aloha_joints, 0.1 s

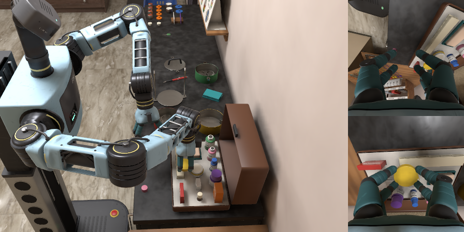R joints 99 27 -111 90 99 -74 -27, 493 -96 99, -1 -1 -100, 5 100 -1, 35, tips 19 -25 130, 19 26 131, -19 25 131, -19 -25 130. L joints 109 28 -110 121 -87 53 107, 371 -23 149, 9 -33 -94, 97 26 0, 37, tips 19 27 131, 19 -26 131, -19 -26 131, -19 26 131. Torso joints 710. Base. Camera 416 -837 1013, 4 74 -68, 100 -5 0
[1.900, 0.484, -1.924, 2.112, -1.521, 0.920, 1.863, 0.33, 0.019, 0.027, 0.131, 0.019, -0.026, 0.131, -0.019, -0.026, 0.131, -0.019, 0.026, 0.131, 1.735, 0.466, -1.942, 1.578, 1.725, -1.284, -0.464, 0.31, 0.019, -0.025, 0.130, 0.019, 0.026, 0.131, -0.019, 0.025, 0.131, -0.019, -0.025, 0.130, 0.710, 0.000, 0.000, 0.000]

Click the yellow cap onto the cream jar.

[1.898, 0.484, -1.925, 2.113, -1.524, 0.917, 1.864, 0.34, 0.019, 0.027, 0.131, 0.019, -0.027, 0.131, -0.019, -0.026, 0.131, -0.019, 0.026, 0.131, 1.667, 0.333, -1.949, 1.326, 1.743, -1.258, -0.617, 0.18, 0.019, -0.017, 0.128, 0.019, 0.011, 0.127, -0.019, 0.010, 0.127, -0.019, -0.011, 0.127, 0.711, 0.000, 0.000, 0.000]
